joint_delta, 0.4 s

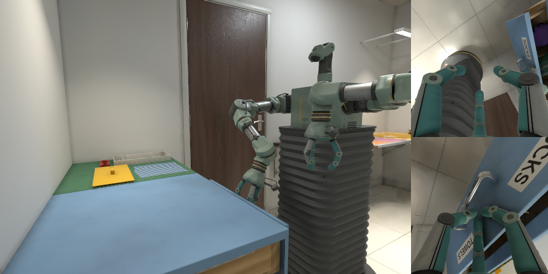R joints 88 -1 -129 90 -146 68 -85, 542 31 733, 48 -1 -87, 87 0 48, 13, tips 0 -15 147, 14 4 146, -13 4 146. L joints 94 54 -93 134 -124 107 45, 370 230 920, 3 0 -100, 100 1 3, 60, tips 0 38 147, 33 -19 147, -33 -19 147. Torso joints 325. Base. Camera 1032 701 1104, -43 -89 -11, -90 44 -2

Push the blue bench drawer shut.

R495499511413550456434513i500516502m499514502 L500500500499500500500501t500500500i501500500m500500500 B500500500
